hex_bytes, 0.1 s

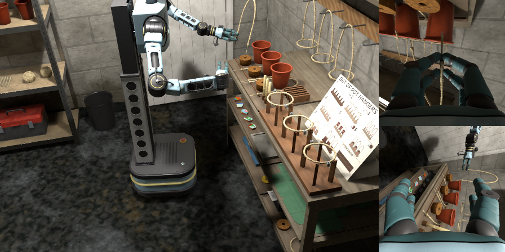R 101 1005 1814, 3 39 92, 20 -91 37, 112, tips 19 -66 131, 19 66 131, -19 66 131, -19 -66 131. L 229 1017 2338, 96 22 -20, 17 12 98, 0, tips 18 8 131, 19 -8 131, -19 -9 132, -19 10 131. Base. Camera 1931, -4 59 81, 100 7 0

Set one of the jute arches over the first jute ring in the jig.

80080080080080080000080080080080080080080080080080080080076D74280C7CA7CE803FFF800800800800800800800800800800800800800800800
